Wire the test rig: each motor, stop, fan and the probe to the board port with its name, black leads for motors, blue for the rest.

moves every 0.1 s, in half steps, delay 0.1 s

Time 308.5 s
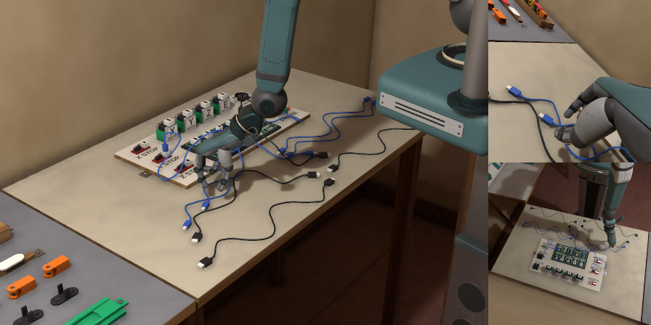C529 R482704594494599487406499534010t515529624i515565625m506543574e532567591

R485524485500498500500
R494528490
R497528494
R497526496500500500500
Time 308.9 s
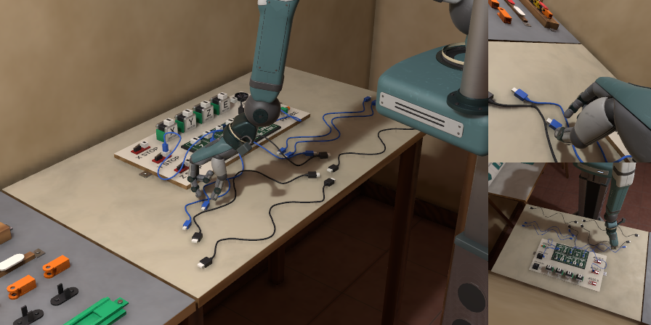C529 R479709591495599486405500532010t515529624i515565625m506543574e530572590

R499520497
R500512500
hold
hold
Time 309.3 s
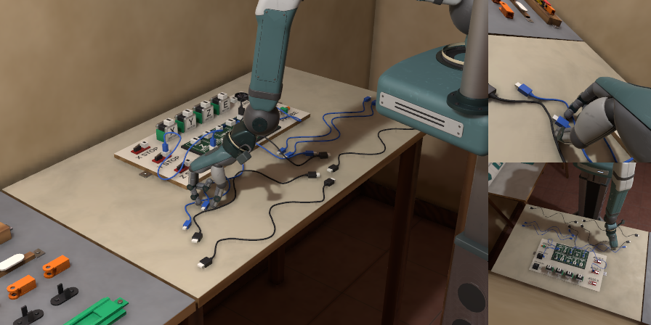C529 R478713590495599486405500532010t515529624i515565625m506543574e529576589

hold
Rt500504500i500496500
hold
Rt500505500
Rt500505500i500496500
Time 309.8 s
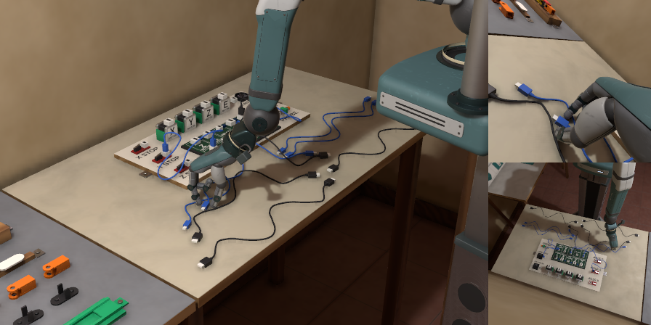C529 R478713590495599486405500532008t515529625i515562625m506543574e529576589

Rt500506500i500496501
Rt500507499i500496500
Rt500503499i501495500
Ri501494500
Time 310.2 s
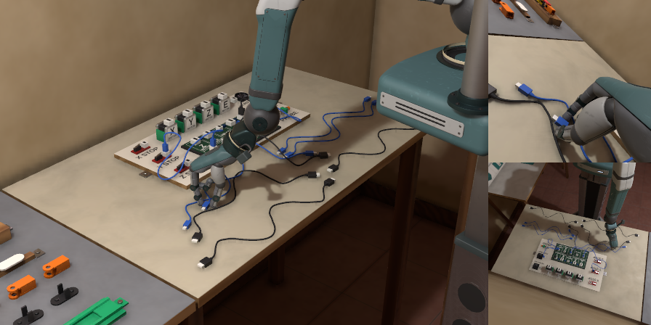C529 R478713590495599486405500532004t515532625i516558626m506543574e529575589

Rt501507498i501494498m500500499
Rt501512497i502491496m500500497
Rt501516496i502488495
Rt501515496i502489496m500500497
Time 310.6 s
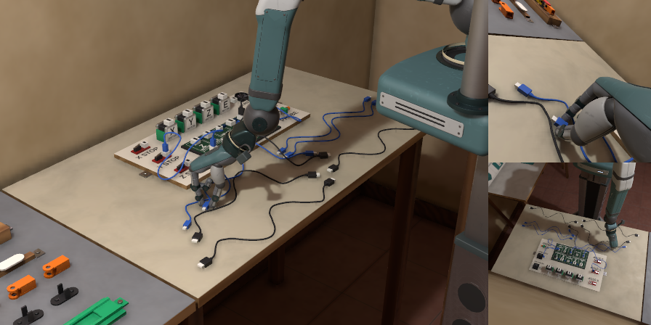C529 R478713590495599486405500532002t515532625i516555626m506543573e529576589

Rm500500497
Rt501513496i502488495m500500497
R500500500m500500497
R500494500
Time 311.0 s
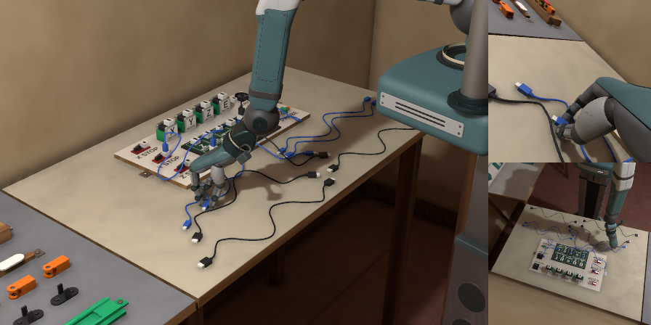C529 R478713590495599486405500532001t515534625i517556626m506543569e529576590

R500484500t501511497i501491497m500500497
R500470500t501508498i500494498m500500497
R500470500t501506498i500495498
Rm500501499
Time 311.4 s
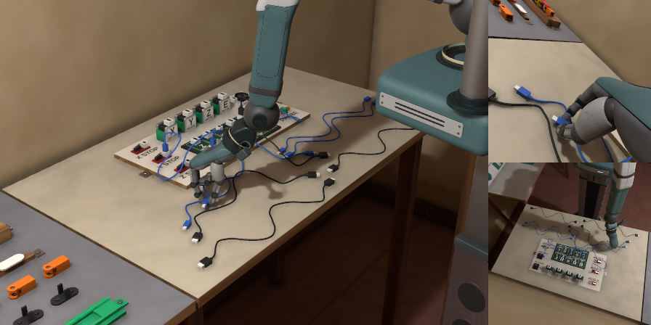C529 R478710590495599486405500532001t515534625i516556626m506544566e530573589

R500496500
hold
hold
R504486518498508504500
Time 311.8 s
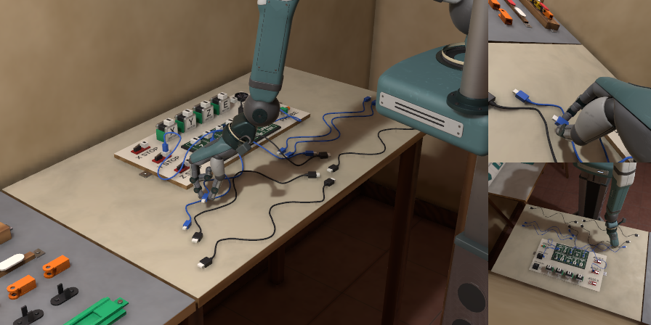C529 R478708590495599486405500532002t515534624i516557625m506544565e530571589

R507472538494516506500
R509458559491526509500
R509450568488530510500
R512448576487534511500
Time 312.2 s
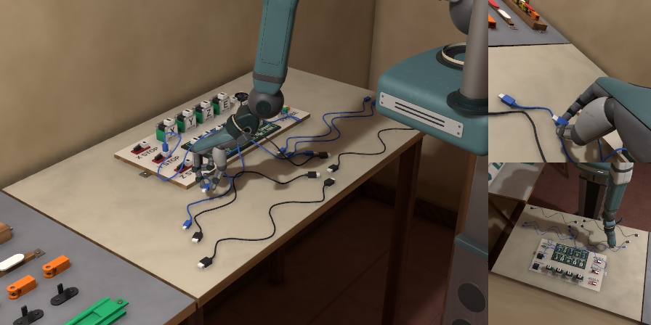C529 R479703597490598484409497541002t515534624i516557625m506545565e532567593

R513450577487534511500
R512458579489534512500
R512464579489532512500m500500501
R514476580489534512500t501507498
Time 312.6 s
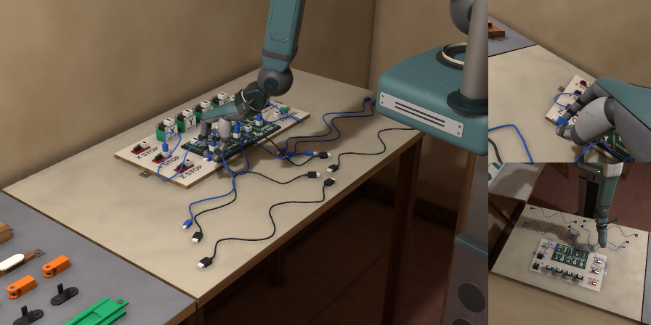C529 R481693612477595479422495562002t515534624i516557625m506545565e538560601

R513482582488534514500t501507499
R514492580488532514500
R514496580488532514500
R515498583490532515500
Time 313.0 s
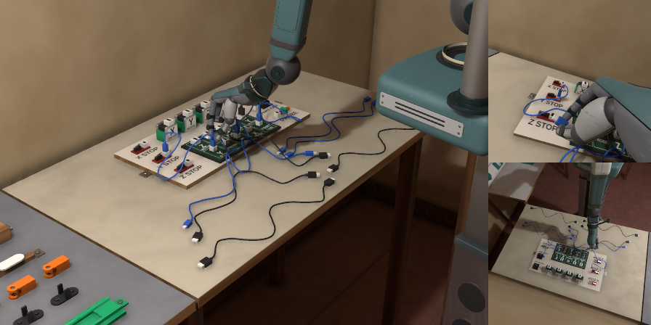C529 R483689627463590478439495579002t515534625i516557625m506545566e542559609

R514496584489532517500
R514500584489532517500
R515510583489532517500
R514538576492528516500
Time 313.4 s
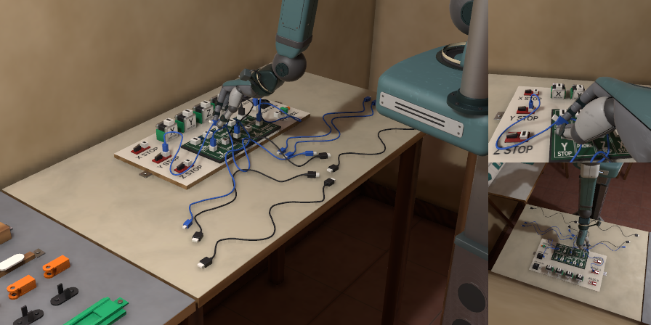C529 R484688644449584480459496591002t515534625i516557625m506545566e544562618

R512562563492522514500
R510566541495514509500i501493498
R505556521i501494498
R501542507
